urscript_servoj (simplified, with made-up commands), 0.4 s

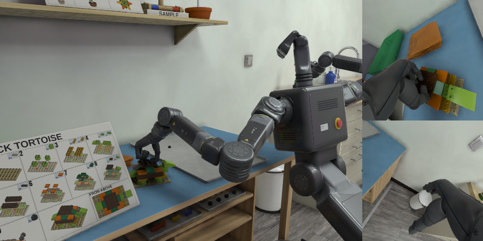R joints 68 124 -26 132 112 -67 24, 319 -387 1004, 0 0 -100, 100 0 0, 96, tips 15 -12 123, 21 106 124, 4 106 125, -13 107 122, -28 104 102. L joints 137 121 -109 115 62 -75 27, 329 599 817, 0 0 -100, -85 -53 0, 6, tips 18 -31 105, 18 -60 107, 6 -43 73, -10 -40 65, -21 -39 59. Torso joints 151. Base. Camera -657 1149 1254, 79 -57 -23, -58 -81 0
right: servoj([1.1848, 2.1579, -0.4581, 2.3035, 1.9608, -1.1611, 0.4213])
right: rq_move(0)
right: set_thumb([0.015, -0.012, 0.123])
right: set_index([0.021, 0.106, 0.124])
right: set_middle([0.004, 0.106, 0.125])
right: set_ring([-0.013, 0.107, 0.122])
right: set_little([-0.028, 0.104, 0.102])
left: servoj([2.3944, 2.1184, -1.8998, 2.0150, 1.0837, -1.3049, 0.4675])
left: rq_move(240)
left: set_thumb([0.018, -0.031, 0.105])
left: set_index([0.018, -0.060, 0.107])
left: set_middle([0.006, -0.043, 0.073])
left: set_ring([-0.010, -0.040, 0.065])
left: set_little([-0.021, -0.039, 0.059])
set_torso([0.151])
set_base([0.000, 0.000, 0.0000])

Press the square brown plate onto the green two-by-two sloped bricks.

right: servoj([1.1774, 2.1547, -0.4520, 2.3033, 1.9581, -1.1613, 0.4259])
left: servoj([2.3838, 2.1281, -1.9351, 2.0084, 1.0661, -1.2607, 0.4727])
left: rq_move(241)
left: set_thumb([0.018, -0.032, 0.106])
left: set_index([0.017, -0.062, 0.108])
left: set_middle([0.006, -0.043, 0.074])
left: set_ring([-0.010, -0.040, 0.066])
set_base([0.000, 0.000, -0.0001])
